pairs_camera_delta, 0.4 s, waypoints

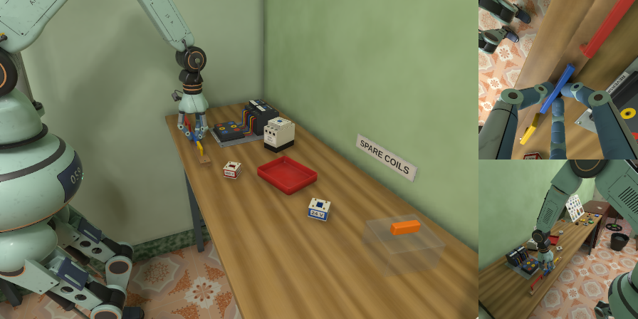R -149 -82 995, -2 87 49, 94 -15 31, 14, tips 0 -16 147, 10 7 147, -14 8 147. Base. Camera 462, -5 -86 -51

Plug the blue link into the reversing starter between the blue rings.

position x=+0 y=-2 z=-1 grip=-14 thumb thumb_x=+0 thumb_y=+20 thumb_z=-11 index index_x=-21 index_y=-13 index_z=-16 middle middle_x=+21 middle_y=-12 middle_z=-14
